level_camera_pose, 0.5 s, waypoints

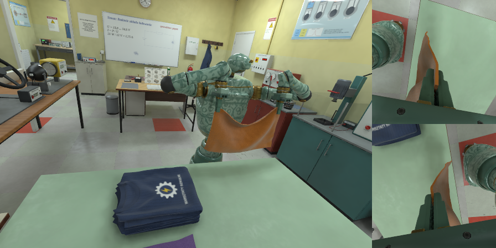R 213 287 868, 5 99 -16, -25 17 95, 3. L 617 290 975, 4 98 -17, 26 -17 -95, 3. Base. Camera 1459, 5 41 91, 99 -13 0
R553572467505599484475517595003 L654573494504598483526483405003 B500500500

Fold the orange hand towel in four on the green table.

R553581467505599484475517595000 L654582494504598483526483405000
